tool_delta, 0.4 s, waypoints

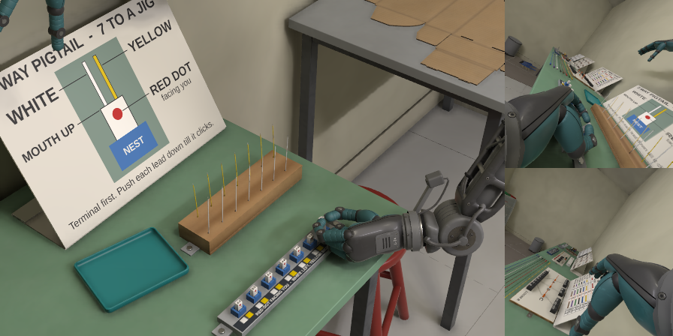R -309 536 898, -27 91 -31, -61 -41 -68, 96, tips 15 -12 123, 21 106 124, 4 106 125, -13 107 122. L 101 902 936, -77 23 59, 62 10 77, 0, tips 18 -35 106, 19 -55 108, 7 -45 63, -10 -43 56. Base. Camera 941, -1 64 77, 100 1 0

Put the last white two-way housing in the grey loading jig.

R500500500t500500500 L499500498500497500499t500493497i501506497m500500500r500500500
